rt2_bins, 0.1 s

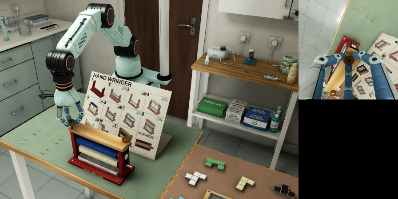R 599 135 197, -2 0 -100, -100 3 2, 23, tips 0 -18 146, 17 10 146, -18 11 146. Base. Camera 1246 833 816, -76 -41 -50, -48 88 1

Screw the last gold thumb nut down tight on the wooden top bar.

0 129 128 125 128 128 128 239 128 128 128 128 128 128 128 128 128 128 128 128
